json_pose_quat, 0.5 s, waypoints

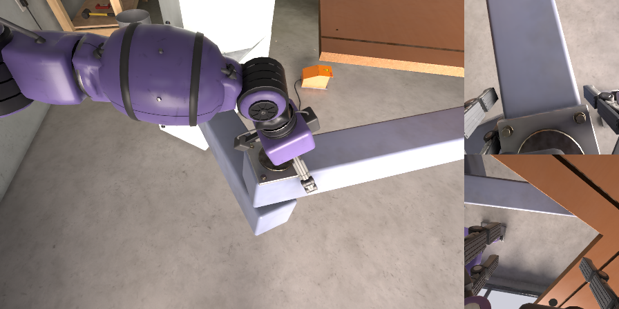R 455 -531 997, 0 0 -100, 0 -100 0, 128. L 500 -203 730, 5 -45 -89, -100 -9 -2, 128. Camera 230 -11 1149, 60 -9 -79, -15 -99 0
{"right": {"position": [0.455, -0.531, 0.997], "rotation": [0.000, 1.000, 0.000, 0.000], "gripper": 0.128}, "left": {"position": [0.500, -0.203, 0.730], "rotation": [0.153, 0.715, -0.658, 0.178], "gripper": 0.128}}

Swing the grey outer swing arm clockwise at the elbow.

{"left": {"position": [0.493, -0.186, 0.787], "rotation": [0.120, 0.737, -0.652, 0.129]}}
